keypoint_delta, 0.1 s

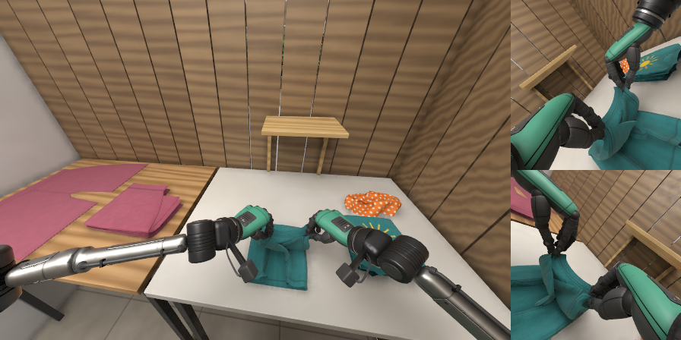R 159 428 319, -20 91 37, -41 -42 81, 0, tips 15 42 124, 22 51 126, 4 49 126, -13 47 122, -28 49 110. L 26 419 317, 29 91 30, -64 41 -65, 0, tips 16 -41 125, 23 -51 126, 9 -52 127, -12 -47 121, -28 -49 110. Base. Camera 1343, -1 54 84, 100 1 0

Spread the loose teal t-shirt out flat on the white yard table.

R494505490497497505497496505t505538478i497479489m501486492r500500500l500500500 L490505492505498506505497505t505459477i496521489m496514492r500500500l500500500 B500500500
